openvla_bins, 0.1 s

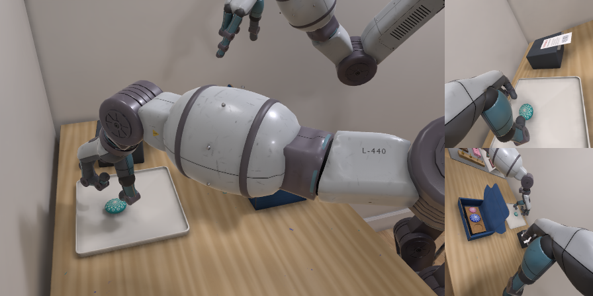R 39 -269 982, -13 73 67, -62 47 -63, 86, tips 21 -14 152, 22 129 153, 8 55 93. L -225 95 778, -1 86 50, 85 28 -45, 30, tips 25 -23 134, 25 -93 135, 9 -54 93. Base. Camera 1321, 1 -86 -50

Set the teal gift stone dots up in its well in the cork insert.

128 128 128 128 128 128 183 128 128 128 128 128 128 128 128 128 127 133 132 128 128 128 67 128 128 128 128 128 128 128 128 128 128 128 128
